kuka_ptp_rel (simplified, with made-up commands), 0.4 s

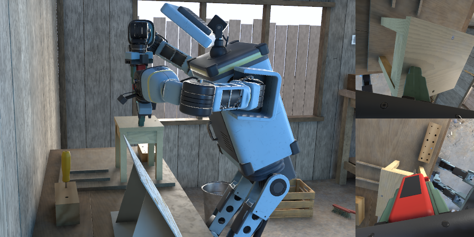R joints 143 35 -89 109 -60 99 -42, 394 -130 1176, 0 -1 -100, -87 -49 1, 42. L joints 118 47 -88 122 104 -63 74, 411 80 1044, 2 -51 -86, 1 -86 51, 0. Torso joints 442. Base. Camera 617 1682 1405, -21 -96 -21, -98 21 2

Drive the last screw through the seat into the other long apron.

R: PTP_REL {A1 -7.57, A2 13.47, A3 -3.47, A4 18.43, A5 -8.84, A6 -6.33, A7 2.86}
R: GRIP(29.9)
L: PTP_REL {A1 -0.17, A2 0.01, A3 -0.10, A4 0.01, A5 -0.10, A6 0.10, A7 -0.03}
L: GRIP(0.2)
SET_torso({t1 0.8})
